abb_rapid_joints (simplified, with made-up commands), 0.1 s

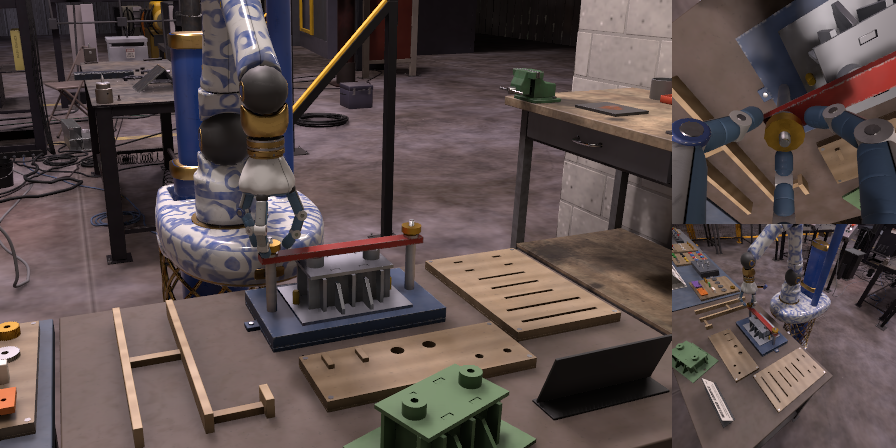R joints 3 5 2 127 0 48 -33, 392 -3 971, 0 0 -100, 85 53 0, 43, tips 0 -29 147, 25 14 146, -26 15 147. Torso joints 520. Base. Camera 1465 -283 1388, -89 33 -33, 35 94 0
MoveAbsJ [2.8,5.1,2.2,126.9,0.1,47.9,-32.8], v10, fine, tool0;
g_MoveTo 42.6;
Set_thumb [0.0,-29.2,146.6];
Set_index [25.4,14.2,146.3];
Set_middle [-25.6,14.8,146.8];
Set_torso [519.7];
Set_base [0.0,0.0,0.0];

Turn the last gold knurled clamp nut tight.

MoveAbsJ [4.6,5.2,4.0,126.7,-0.1,48.2,-61.1], v80, fine, tool0;
g_MoveTo 42.1;
Set_thumb [0.0,-28.9,146.6];
Set_index [25.5,14.2,146.2];
Set_middle [-25.5,14.8,146.8];
Set_base [0.0,-0.1,0.0];
